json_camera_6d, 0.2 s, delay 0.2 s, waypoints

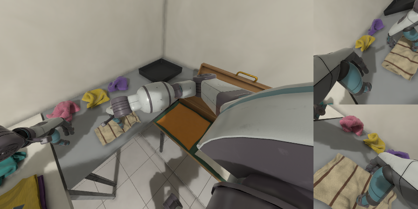R -256 109 683, 0 67 74, -70 -53 48, 74, tips 23 8 153, 30 104 154, 6 101 155. L -434 159 510, -1 66 75, 25 73 -64, 30, tips 21 -33 153, 30 -83 155, 6 -83 155. Base. Head -45 48. Camera 1407, 0 -67 -74
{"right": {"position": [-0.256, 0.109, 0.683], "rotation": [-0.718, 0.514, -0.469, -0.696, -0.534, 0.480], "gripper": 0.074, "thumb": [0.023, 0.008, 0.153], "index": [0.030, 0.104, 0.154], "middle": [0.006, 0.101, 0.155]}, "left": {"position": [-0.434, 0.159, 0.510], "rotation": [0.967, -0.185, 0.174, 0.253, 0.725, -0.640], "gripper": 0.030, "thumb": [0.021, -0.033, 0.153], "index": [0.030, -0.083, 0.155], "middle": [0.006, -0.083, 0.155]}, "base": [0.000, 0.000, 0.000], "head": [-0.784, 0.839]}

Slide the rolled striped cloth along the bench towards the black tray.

{"right": {"position": [-0.227, 0.088, 0.709], "rotation": [-0.708, 0.522, -0.477, -0.707, -0.525, 0.474], "gripper": 0.058, "thumb": [0.022, 0.016, 0.153], "index": [0.030, 0.098, 0.154], "middle": [0.006, 0.099, 0.154]}, "left": {"position": [-0.434, 0.159, 0.511], "rotation": [0.968, -0.187, 0.169, 0.252, 0.729, -0.636], "gripper": 0.030, "thumb": [0.021, -0.033, 0.153], "index": [0.030, -0.083, 0.155], "middle": [0.006, -0.083, 0.154]}, "base": [0.000, 0.000, 0.000], "head": [-0.783, 0.839]}
